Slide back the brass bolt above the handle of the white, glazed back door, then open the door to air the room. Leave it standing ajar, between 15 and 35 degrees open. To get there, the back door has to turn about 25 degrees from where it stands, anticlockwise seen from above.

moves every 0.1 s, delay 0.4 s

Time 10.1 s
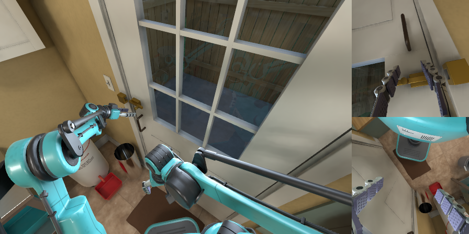C547 R490660298500600500402500482116e561554234 L429661409544564563418500557053e435569285

hold
hold
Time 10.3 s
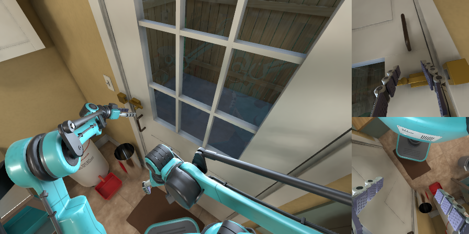C547 R490660298500600500402500482116e561554234 L429661410544564563418500557053e436569285

R500501499 L501500499
R500506499e498506501 L501505499e500508502
R501513499e498515501 L501513499e500516501
R501522499e498523501 L501522499e499525502
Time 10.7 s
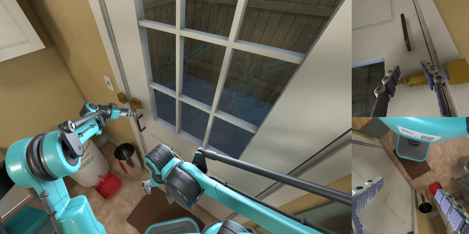C547 R491660298500600500402500482116e561554234 L429660410544564563418500557053e435570285

R501529499e497526502 L501529499e499530503
R501533499e495526504 L501532499e498532504
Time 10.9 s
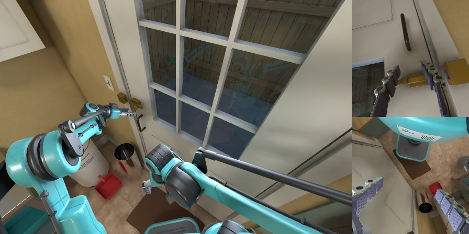C547 R490661298500600500402500482116e561554235 L429661410544564563418500557053e435570286

R500531499e496527503 L500530499e499531503
R501528499e498527501 L500527499e499530502
